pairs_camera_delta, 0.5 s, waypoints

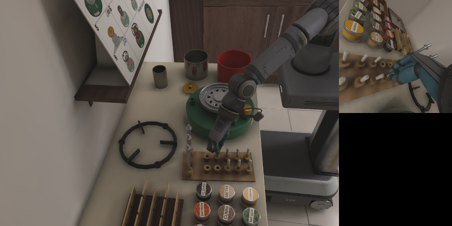R 152 115 862, 8 70 71, -75 52 -42, 0, tips 13 32 104, 21 44 105, 5 45 105. Base. Camera 775, -9 -69 -71

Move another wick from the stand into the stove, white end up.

position x=-6 y=-72 z=-33 rotation rx=+0.3 ry=+0.8 rz=+0.2 thumb thumb_x=+0 thumb_y=+2 thumb_z=-1 index index_x=-1 index_y=-2 index_z=-1 middle middle_x=+0 middle_y=-2 middle_z=-1 | base forward=+0 left=-1 turn_left=+0.0
